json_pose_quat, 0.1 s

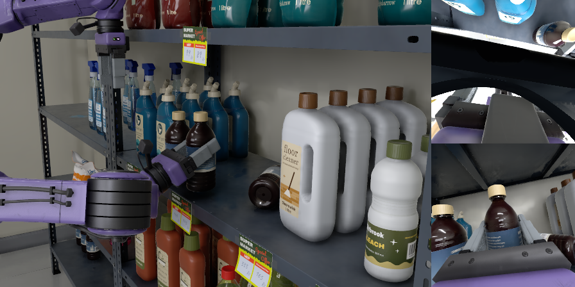R 606 -146 124, 88 0 47, 0 -100 0, 63. L 478 111 250, 0 0 -100, 0 -100 0, 94. Camera 73 -1064 371, 51 83 -23, 85 -52 0
{"right": {"position": [0.606, -0.146, 0.124], "rotation": [0.002, -0.515, 0.001, -0.857], "gripper": 0.063}, "left": {"position": [0.478, 0.111, 0.250], "rotation": [0.000, -1.000, 0.000, 0.000], "gripper": 0.094}}

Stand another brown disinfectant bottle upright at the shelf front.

{"right": {"position": [0.606, -0.146, 0.121], "gripper": 0.055}, "left": {"position": [0.477, 0.111, 0.250]}}
